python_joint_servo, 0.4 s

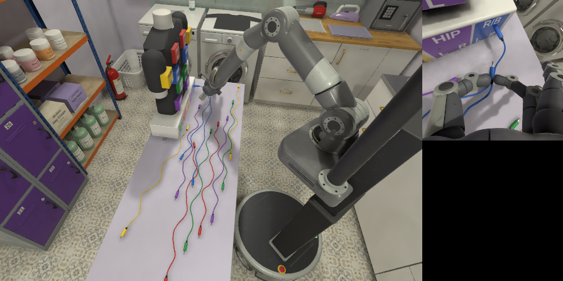R joints -5 54 7 95 82 -22 3, 789 56 58, 59 -15 -79, 20 -92 33, 4, tips 0 -16 158, 30 107 170, 0 12 161, -30 107 170. Torso joints 859. Base. Camera -99 689 887, 51 -39 -76, -58 -82 3
arm.servo_j([-0.080, 0.943, 0.121, 1.655, 1.424, -0.386, 0.059])
arm.gripper.move(0.004)
arm.move_thumb(0.000, -0.016, 0.158)
arm.move_index(0.030, 0.107, 0.170)
arm.move_middle(0.000, 0.012, 0.161)
arm.move_ring(-0.030, 0.107, 0.170)
torso.move(0.859)
base.move(0.000, 0.000, 0.000)

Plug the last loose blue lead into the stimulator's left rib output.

arm.servo_j([0.200, 1.018, 0.381, 1.668, 0.752, -0.429, 0.170])
arm.gripper.move(0.000)
arm.move_thumb(0.000, -0.003, 0.151)
arm.move_index(0.030, 0.105, 0.171)
arm.move_middle(0.000, -0.009, 0.148)
arm.move_ring(-0.030, 0.104, 0.171)
